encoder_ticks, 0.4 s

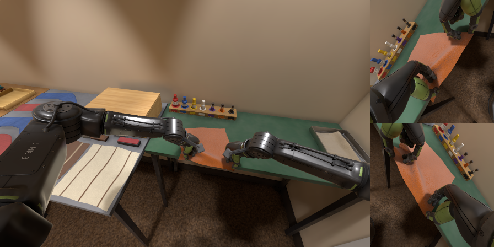R joints 72 41 -90 104 52 -60 47, 490 -116 17, -11 -6 -99, 90 41 -13, 19, tips 15 30 124, 23 63 125, 6 64 125, -10 40 66, -22 39 59. L joints 85 31 -107 99 59 -52 52, 496 66 18, -12 7 -99, -86 48 14, 20, tips 15 -30 124, 24 -66 126, 6 -63 125, -10 -40 66, -22 -39 60. Torso joints 391. Base. Head 10 42. Camera 105 15 567, 73 13 -67, 18 -98 0
2864,2518,1028,3235,2639,1361,2581,19,15,30,124,23,63,125,6,64,125,-10,40,66,-22,39,59,3021,2404,832,3177,2719,1460,2639,20,15,-30,124,24,-66,126,6,-63,125,-10,-40,66,-22,-39,60,391,0,0,2048,2163,2527

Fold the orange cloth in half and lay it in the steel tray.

2862,2517,1026,3236,2638,1358,2583,18,15,29,124,23,62,125,6,64,125,-10,40,66,-21,39,59,3017,2405,830,3182,2717,1459,2642,20,15,-30,124,25,-66,126,6,-63,125,-10,-40,65,-21,-39,60,391,0,0,2048,2164,2527
